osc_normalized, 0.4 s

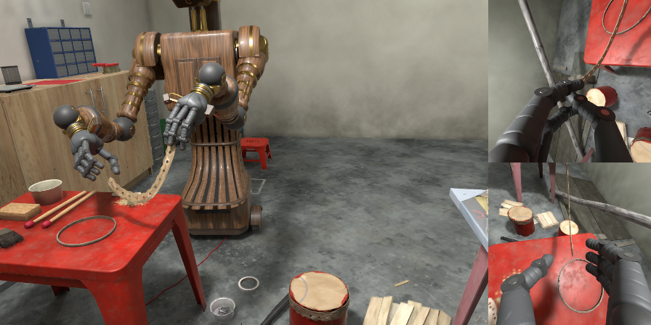R 743 -166 647, 50 66 -56, 86 -38 34, 51, tips 0 -36 145, 23 33 146, 0 33 146, -23 33 146. L 797 61 740, 72 -35 -60, -64 1 -77, 0, tips 0 2 143, 23 12 141, 0 -12 150, -23 12 141. Camera 1620 318 980, -94 -10 -34, -8 100 -5

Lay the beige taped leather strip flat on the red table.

[0.118, 0.128, -0.137, 0.005, -0.038, -0.004, 0.39, 0.000, 0.025, -0.003, 0.000, -0.012, 0.000, 0.000, -0.012, 0.000, 0.000, -0.012, 0.000, 0.000, -0.002, -0.001, 0.000, 0.000, 0.000, 1.00, 0.000, 0.000, 0.000, 0.000, 0.000, 0.000, 0.000, 0.000, 0.000, 0.000, 0.000, 0.000]
